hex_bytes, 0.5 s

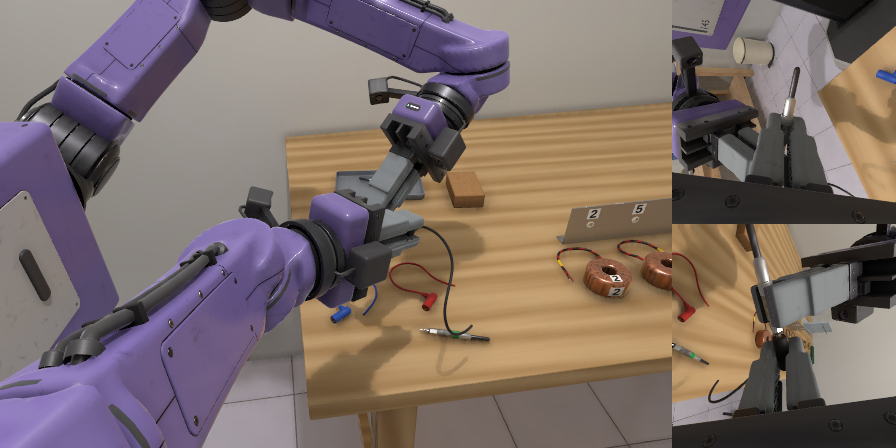R 60 301 416, 70 28 66, 20 -96 19, 11. L 32 299 454, -59 59 -56, 42 81 40, 9. Camera 494, -2 57 82, 100 4 0

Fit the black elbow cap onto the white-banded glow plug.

8147F8802B557F8812FF98057EE80F4A680E80CFF8
